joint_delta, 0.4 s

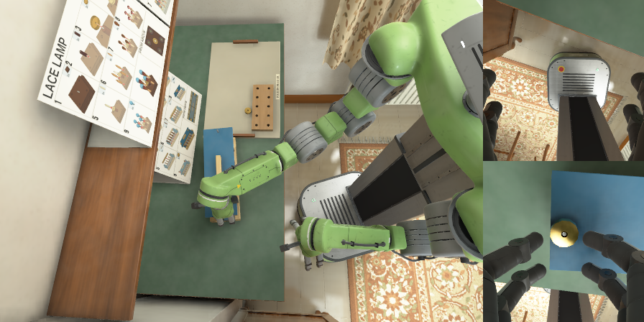R joints -16 12 70 25 128 136 -119, 593 -59 166, 0 0 -100, -12 -99 0, 38, tips 19 -27 147, 18 27 147, -18 27 147, -18 -27 147. L joints -16 -55 94 81 104 165 -150, 374 120 177, 1 0 -100, 0 -100 0, 126, tips 18 74 147, 18 -74 147, -18 -74 147, -18 74 147. Torso joints 751. Base. Camera 514 168 1213, -2 -34 -94, -96 27 -8

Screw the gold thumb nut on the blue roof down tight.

R503501476512514479512501i500499500m500500500r500500500 L500499500501500500500500 B500500500
